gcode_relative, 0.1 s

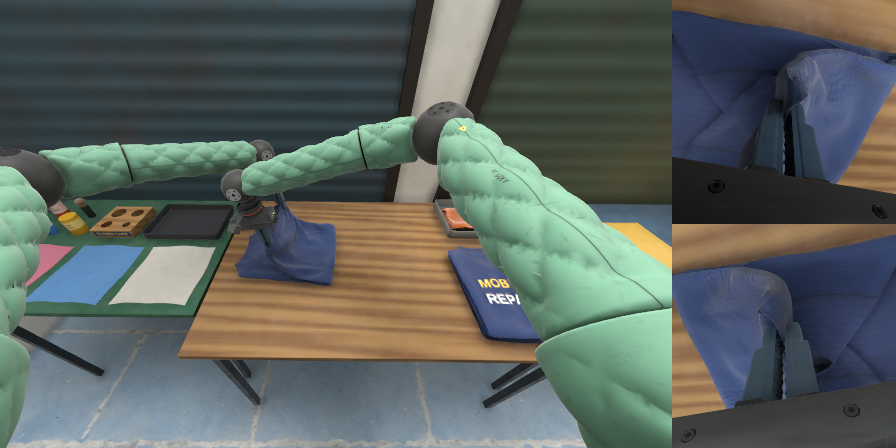R 685 222 959, -2 -19 -98, 6 98 -19, 5. L 875 211 960, -1 -19 -98, -6 -98 19, 4. Base. Head 0 41. Camera 152 6 1513, 74 0 -67, 0 -100 0

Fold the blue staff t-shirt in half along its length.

T1 G91 G1 X0.6 Y7.6 Z-7.6 A-0.3 B-0.2 C0.0 S5.9
T2 G91 G1 X0.6 Y7.6 Z-7.4 A0.0 B0.0 C0.0 S0.0
